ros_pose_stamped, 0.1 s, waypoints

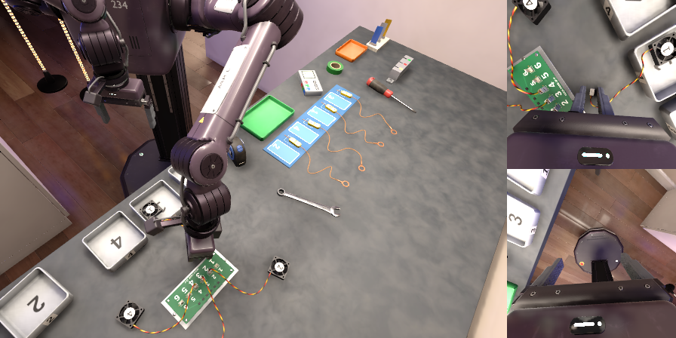R 303 52 97, 0 0 -100, 0 -100 0, 110. L 596 267 15, 7 -20 -98, -95 -30 0, 21. Camera 822 373 656, -59 2 -81, -7 99 8
right_pose: {position: {x: 0.3026, y: 0.0516, z: 0.0970}, orientation: {x: 1.000, y: 0.000, z: -0.001, w: 0.001}}
right_gripper: {position: 0.1100}
left_pose: {position: {x: 0.5959, y: 0.2666, z: 0.0148}, orientation: {x: 0.803, y: -0.587, z: 0.087, w: 0.062}}
left_gripper: {position: 0.0208}

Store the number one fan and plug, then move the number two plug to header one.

right_pose: {position: {x: 0.3035, y: 0.0516, z: 0.0969}, orientation: {x: 1.000, y: 0.000, z: 0.000, w: 0.001}}
left_pose: {position: {x: 0.5959, y: 0.2664, z: 0.0148}, orientation: {x: 0.803, y: -0.586, z: 0.086, w: 0.063}}
left_gripper: {position: 0.0000}
